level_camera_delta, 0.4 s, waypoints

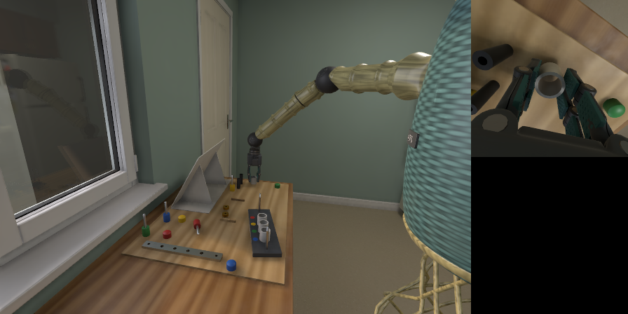R 114 509 1287, 0 100 0, 100 0 -1, 36. Base. Camera 563, 0 28 96, 100 -1 0

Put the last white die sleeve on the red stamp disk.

R499438352500500500464 B500500500
